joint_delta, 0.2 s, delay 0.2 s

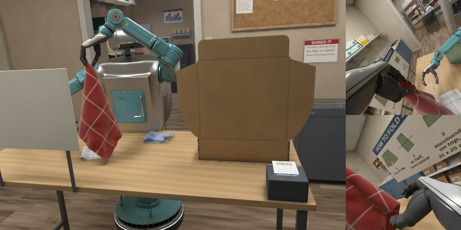R joints 51 55 -53 104 127 -19 19, 538 -116 173, -7 98 -17, 100 8 0, 62, tips 15 8 124, 21 85 126, 4 85 125. L joints 119 20 -61 81 94 -86 15, 508 16 433, 5 -8 -100, -60 79 -10, 0, tips 16 -43 122, 21 -57 124, 4 -57 124. Torso joints 257. Base. Camera 1626 685 536, -93 -27 -27, -26 96 -7

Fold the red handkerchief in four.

R505501492503493511509498t500501500i500500500m500499500 L516503484521483497560501t500497499i500503499m500500500
